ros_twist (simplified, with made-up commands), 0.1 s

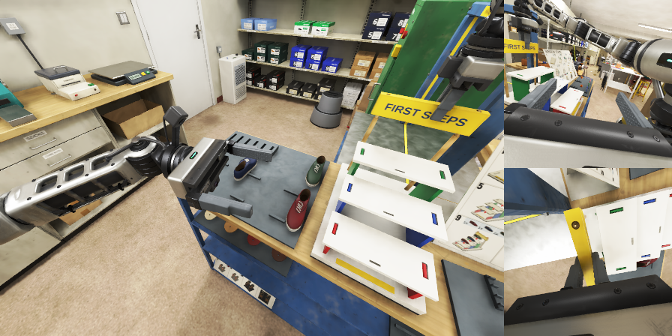R 529 -443 1135, 0 0 -100, -87 50 0, 17. L 317 -5 1128, -30 -95 3, -95 30 0, 110. Base. Camera 122 0 1338, 72 0 -69, 1 -100 0

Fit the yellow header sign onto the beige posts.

right_twist: {linear: {x: 0.001, y: -0.001, z: -0.013}, angular: {x: 0.00, y: 0.00, z: 0.00}}
right_gripper: {position: 0.000}
left_twist: {linear: {x: 0.000, y: 0.000, z: 0.000}, angular: {x: 0.00, y: 0.00, z: 0.00}}
left_gripper: {position: 0.110}
cmd_vel: {linear: {x: 0.000, y: 0.000}, angular: {z: 0.00}}
